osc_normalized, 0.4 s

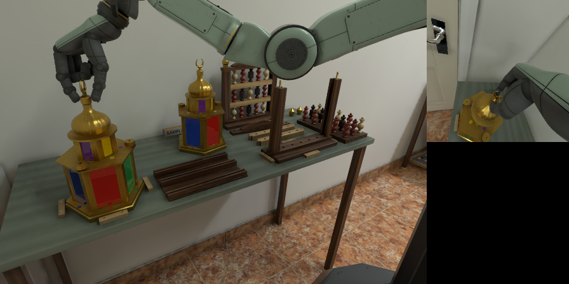R 853 -212 276, 4 19 -98, 97 -23 0, 13, tips 20 33 148, 22 77 150, 8 54 84, -13 50 75. Base. Camera 679 383 423, -16 -89 -43, -98 19 -1

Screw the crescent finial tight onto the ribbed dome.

[0.000, 0.000, 0.000, 0.000, 0.000, 0.000, 1.00, -0.061, 0.069, 0.000, 0.067, -0.069, -0.005, 0.000, 0.000, 0.000, 0.000, 0.000, 0.000, 0.000, 0.000, 0.000]
